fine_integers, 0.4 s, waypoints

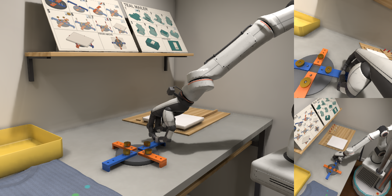R 435 425 24, 0 25 -97, 100 0 0, 6, tips 25 46 154, 26 84 157, 9 63 89, -14 61 79, -31 59 72. Base. Camera -278 972 358, 81 -56 -18, -57 -82 0
43459,42474,2375,-20846,-20880,-2642,604,2468,4614,15400,2561,8355,15651,938,6342,8926,-1415,6087,7932,-3104,5903,7202,0,0,0

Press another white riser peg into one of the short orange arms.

43489,42563,2682,-20841,-20886,-2655,1135,2466,4336,15498,2461,8955,15651,840,6230,10152,-1411,5751,8788,-3043,5618,7854,2,-3,-1
